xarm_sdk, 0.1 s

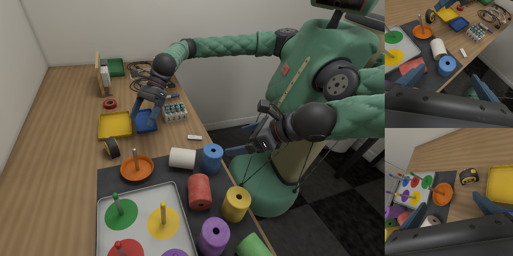R 839 235 144, 43 57 -70, 54 -78 -31, 110. L 543 401 186, 52 -48 -71, -67 -74 1, 110. Camera 773 789 592, -16 -73 -66, -99 15 8
right.set_servo_cartesian([838.9, 234.6, 143.7, -156.0, -40.3, 18.5])
right.set_gripper_position(849)
left.set_servo_cartesian([542.8, 400.8, 186.0, 179.5, -44.7, -41.9])
left.set_gripper_position(847)

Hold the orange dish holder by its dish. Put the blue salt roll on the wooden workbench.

right.set_servo_cartesian([838.3, 234.3, 144.6, -156.0, -40.4, 18.5])
left.set_servo_cartesian([542.3, 400.4, 186.6, 179.6, -44.7, -42.0])
